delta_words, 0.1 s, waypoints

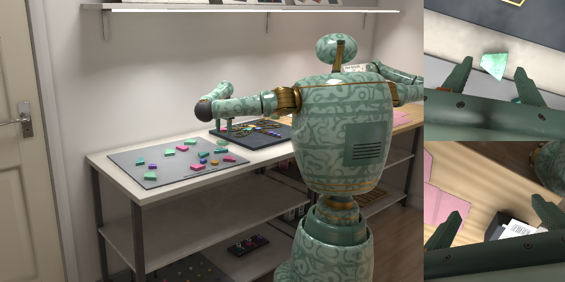R 827 485 1956, 0 100 0, -25 0 -97, 110. L 60 571 1808, 0 100 0, 66 0 -75, 66. Base. Camera 638, 0 32 95, 100 0 0

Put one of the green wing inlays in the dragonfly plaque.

R right 0 ccw 1 tipleft 1 L left 7 down 5 near 7 cw 3 B500500500
